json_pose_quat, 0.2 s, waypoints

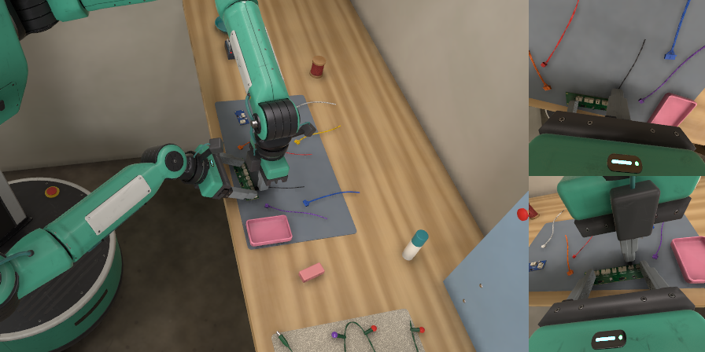R 613 292 16, 52 66 -54, 78 -62 0, 85. L 657 304 15, -1 -1 -100, 79 -61 -1, 0. Camera 921 -278 870, -25 56 -79, 84 53 10
{"right": {"position": [0.613, 0.292, 0.016], "rotation": [0.210, -0.789, -0.382, -0.434], "gripper": 0.085}, "left": {"position": [0.657, 0.304, 0.015], "rotation": [0.001, 0.898, 0.440, -0.009], "gripper": 0.000}}

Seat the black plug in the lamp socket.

{"right": {"position": [0.613, 0.292, 0.007], "rotation": [0.207, -0.793, -0.382, -0.427]}, "left": {"position": [0.656, 0.303, 0.014], "rotation": [0.001, 0.898, 0.440, -0.011]}}
